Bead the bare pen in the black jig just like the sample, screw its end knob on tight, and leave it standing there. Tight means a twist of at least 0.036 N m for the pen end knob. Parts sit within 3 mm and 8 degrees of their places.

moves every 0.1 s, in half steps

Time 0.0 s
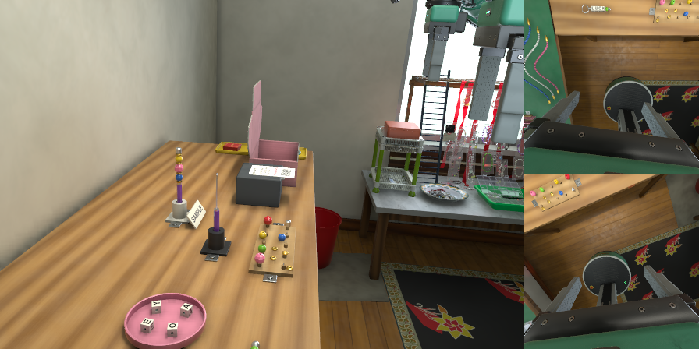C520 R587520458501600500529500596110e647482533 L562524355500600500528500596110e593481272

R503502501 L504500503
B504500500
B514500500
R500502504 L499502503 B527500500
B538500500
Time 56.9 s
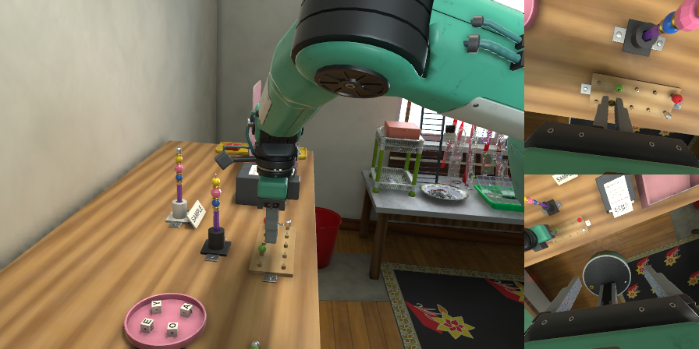C520 R549521469501600500529499596110e608480543 L508591416501600500511500599011e524496334

L460412518
L454416519498500501500
L451418523e504484521
L449422523e502486526
L446426523e499492530
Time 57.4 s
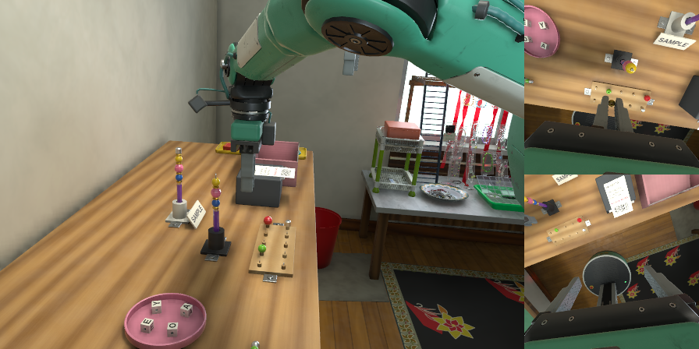C520 R549521469501600500529499596110e608480543 L495568421500600500511500599011e526488337

L445444523e495506534
L446464523e492514538
L456486520
L469496514
L486502507
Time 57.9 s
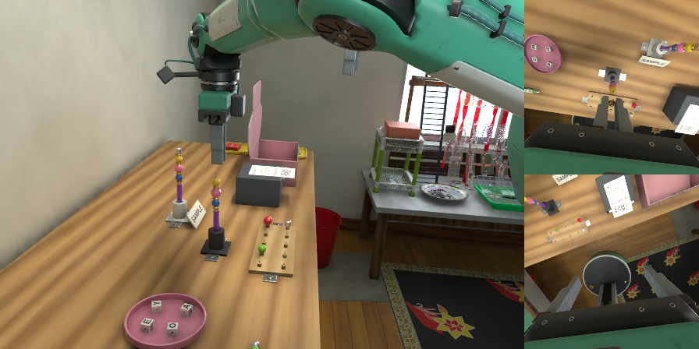C520 R549521469501600500529499596110e608480543 L482560426501600500511500599011e526489345

L497500504501500502500
hold
hold
hold
L503504501
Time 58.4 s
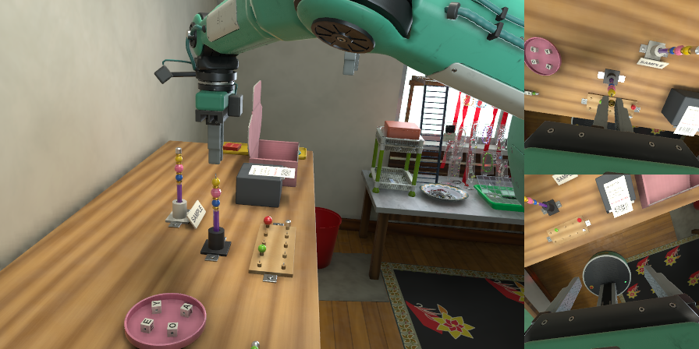C520 R549521469501600500529500596110e608480543 L482560427500600500511500599011e526489345

L503508501
L503510501
L503510501
L503510501
L503510501
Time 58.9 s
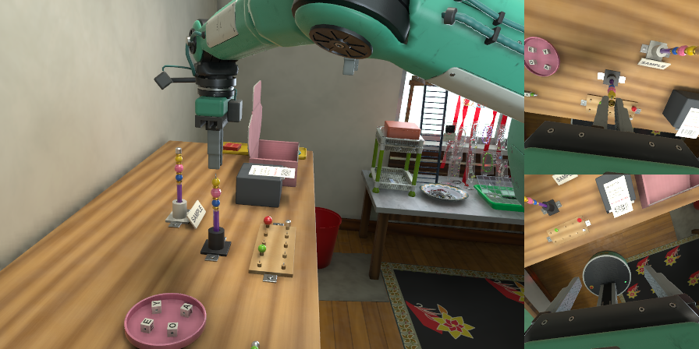C520 R549521469501600500529500596110e608480543 L481563427500600500511500599011e525490345

L503510501
L504510503
L504510503
L503510501
L503510501
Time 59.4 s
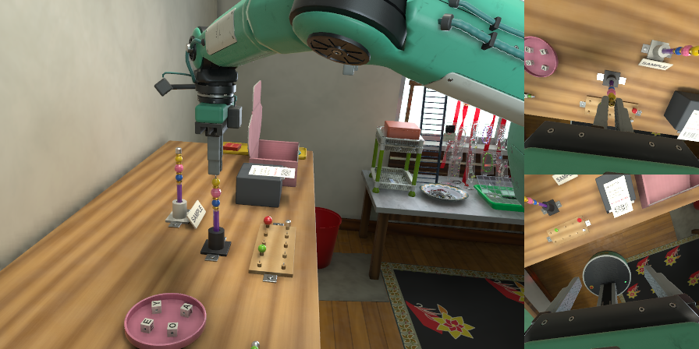C520 R549521469501600500529500596110e608480543 L481565427500600500511500599011e525492345

L504510500
L504510500
L503508501
hold
hold
hold
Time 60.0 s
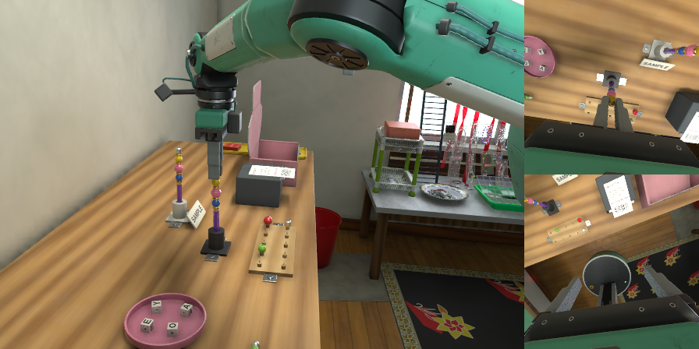C520 R549521469501600500529500596110e608480543 L482567427500600500511500599011e524493345

L503500501500500500511
hold
hold
hold
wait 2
L522500500e499504498
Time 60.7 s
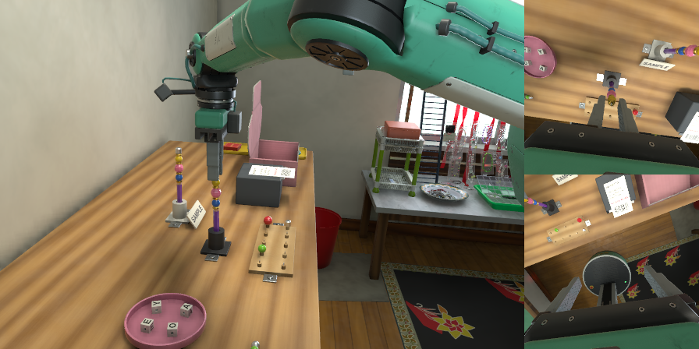C520 R549521469501600500529500596110e608480543 L482567427500600500511500599022e524493345

L543502501e502498490
L561512510e500500496
L572526522e496508506
L575540538e494516523
L571548547e492524538
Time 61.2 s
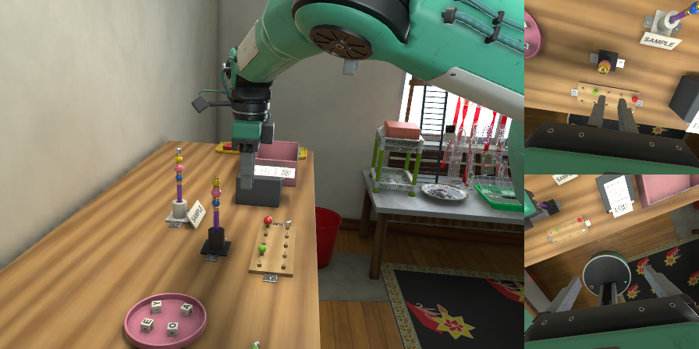C520 R549521469501600500529499596110e608480543 L498574432500600500511500599022e525491346

L568552551e491528545
L566552552e492528547
L565552550
L564552546
L554552540
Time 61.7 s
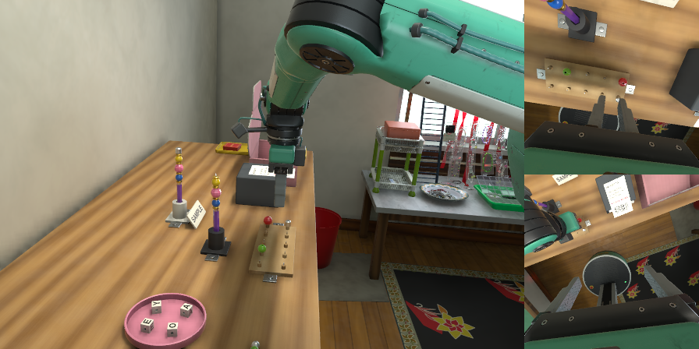C520 R549521469501600500529500596110e608480543 L515588445500600500511500599022e524495359

L538548530
L524540517
L513530509e496522511
L506516504
hold
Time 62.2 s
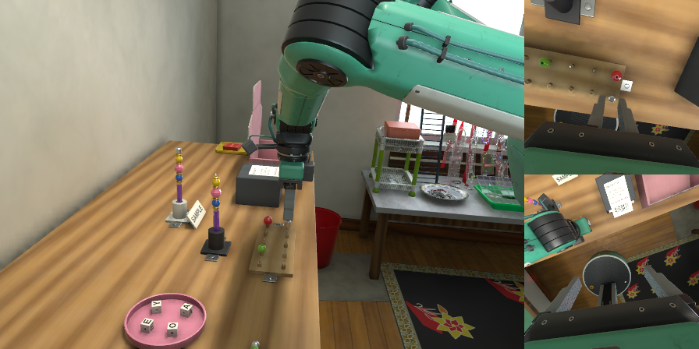C520 R549521469501600500529499596110e608480543 L519596448500600500511500599022e524499365

L503500501
hold
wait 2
L503512501
L501524502
L501528502
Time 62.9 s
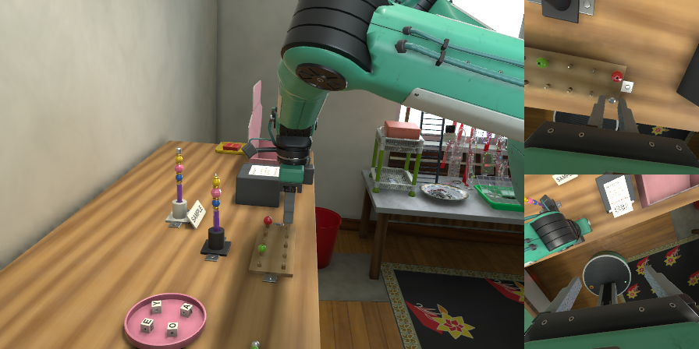C520 R549521469501600500529500596110e608480543 L519598448500600500511500599022e524501365

L501520502
L503512501
hold
hold
hold
L504498503498500501478
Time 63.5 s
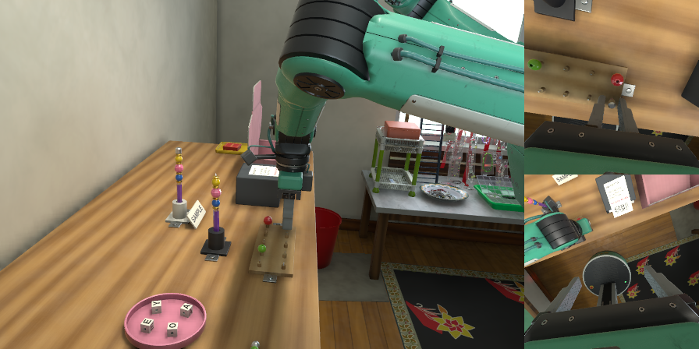C520 R549521469501600500529500596110e608480543 L519601448500600500511500599022e524503366

hold
L503500501
hold
hold
hold
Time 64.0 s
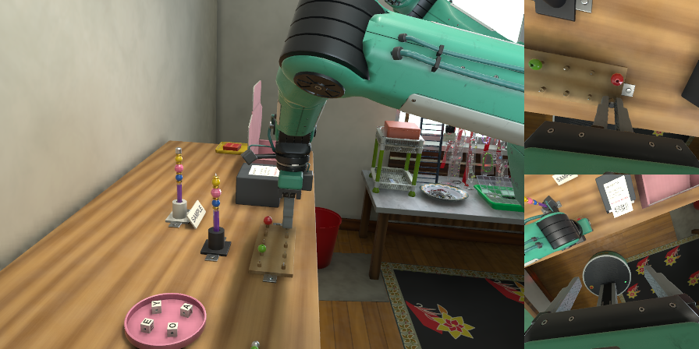C520 R549521469501600500529500596110e608480543 L519601448500600500511500599011e524503366

L503478501
L500452500500498500500
L487426493500488500500e503470474
L473414482500478500500e505462466
L455414473500468500500e504466460
